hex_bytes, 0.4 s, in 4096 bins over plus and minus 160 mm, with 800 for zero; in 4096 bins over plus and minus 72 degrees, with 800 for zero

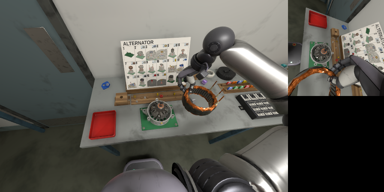R 179 343 277, 31 90 -30, -64 43 63, 11, tips 11 25 104, 19 48 105, 5 50 105, -8 36 47. Base. Head -6 54. Camera 618, 0 81 58, 100 0 0

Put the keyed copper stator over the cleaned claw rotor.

82B8EF7EE8028D69BEFFF800800800800800800800800800800800800800800800800800
